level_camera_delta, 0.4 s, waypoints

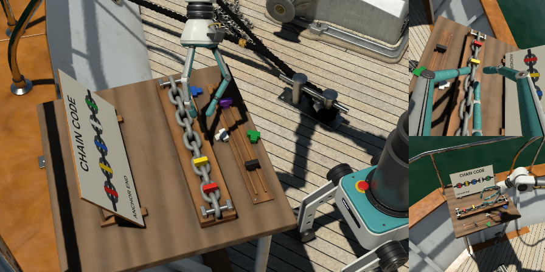R -25 970 821, -3 74 -67, -100 -4 -1, 30, tips 0 -22 199, 18 11 199, -18 11 199. Base. Camera 1928, -1 79 61, 100 1 0

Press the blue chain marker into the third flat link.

R500518532518453556501t500501500i500500500m499500500 B500500500
